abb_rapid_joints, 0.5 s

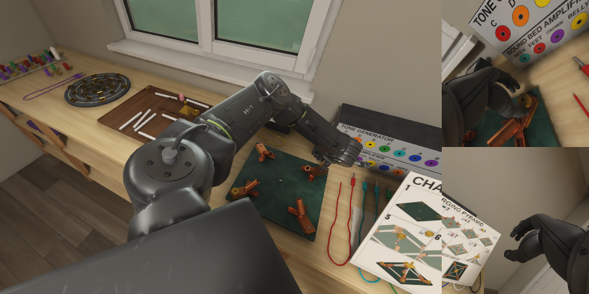R joints 86 92 -81 126 64 -19 30, 511 -290 371, 58 27 -76, 69 32 64, 28, tips 13 19 105, 20 59 105, 5 60 105, -8 34 55, -18 33 50. L joints 82 41 -116 75 50 -65 111, 602 341 43, 0 1 -100, -58 -82 0, 38, tips 13 -11 105, 20 -62 106, 6 -63 105, -8 -34 55, -18 -33 50. Torso joints 742. Base. Head 68 48. Camera 83 72 630, 25 62 -74, 93 -37 0
T_ROB_R: MoveAbsJ [86.0,92.3,-81.2,126.4,63.7,-18.9,30.1], vmax, fine, tool0;
T_ROB_R: g_MoveTo 28.2;
T_ROB_R: Set_thumb [12.9,18.9,104.8];
T_ROB_R: Set_index [19.8,59.4,105.3];
T_ROB_R: Set_middle [5.1,60.0,105.3];
T_ROB_R: Set_ring [-8.2,34.0,55.5];
T_ROB_R: Set_little [-18.1,32.8,49.7];
T_ROB_L: MoveAbsJ [82.0,40.7,-116.4,75.5,50.1,-65.3,111.0], vmax, fine, tool0;
T_ROB_L: g_MoveTo 38.4;
T_ROB_L: Set_thumb [12.5,-11.5,105.1];
T_ROB_L: Set_index [20.0,-62.2,105.5];
T_ROB_L: Set_middle [5.5,-62.9,105.5];
T_ROB_L: Set_ring [-8.0,-33.9,55.3];
T_ROB_L: Set_little [-17.6,-32.9,49.9];
Set_torso [741.5];
Set_base [0.0,0.0,0.0];
Set_head [68.1,48.0];

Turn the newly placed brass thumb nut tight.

T_ROB_R: MoveAbsJ [85.9,92.1,-81.3,126.1,63.8,-18.8,30.0], vmax, fine, tool0;
T_ROB_R: Set_thumb [13.0,19.0,104.9];
T_ROB_R: Set_index [19.7,58.9,105.2];
T_ROB_R: Set_ring [-8.3,34.0,54.9];
T_ROB_R: Set_little [-18.0,32.9,49.7];
T_ROB_L: MoveAbsJ [80.8,38.8,-115.2,68.0,52.1,-62.3,106.0], vmax, fine, tool0;
T_ROB_L: g_MoveTo 27.9;
T_ROB_L: Set_thumb [13.3,-22.9,103.5];
T_ROB_L: Set_index [20.0,-62.3,105.5];
T_ROB_L: Set_middle [5.6,-63.0,105.4];
T_ROB_L: Set_ring [-8.0,-34.0,54.8];
T_ROB_L: Set_little [-17.4,-32.9,49.9];
Set_base [0.0,-0.1,0.0];
Set_head [67.9,48.0];
